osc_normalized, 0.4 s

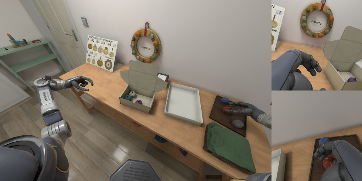R 509 -548 908, 50 58 -65, 71 -70 -8, 67, tips 15 6 124, 24 88 125, 6 88 125, -10 41 66, -21 39 60. L 518 378 975, -8 -86 -50, -95 22 -23, 35, tips 15 -22 124, 24 -71 125, 6 -72 125, -10 -40 66, -21 -39 60. Base. Camera 113 10 1398, 69 9 -72, 12 -99 0

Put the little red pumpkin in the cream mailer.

[0.028, -0.432, -0.076, -0.055, -0.072, -0.011, -0.39, 0.000, 0.000, 0.000, 0.000, 0.000, 0.000, 0.000, 0.000, 0.000, 0.000, 0.000, 0.000, 0.000, 0.000, 0.000, 0.000, -0.002, 0.001, 0.000, 0.000, 0.000, 0.28, 0.000, 0.000, 0.000, 0.000, 0.000, 0.000, 0.000, 0.000, 0.000, 0.000, 0.000, 0.000, 0.000, 0.000, 0.000, 0.000, 0.000, 0.000]
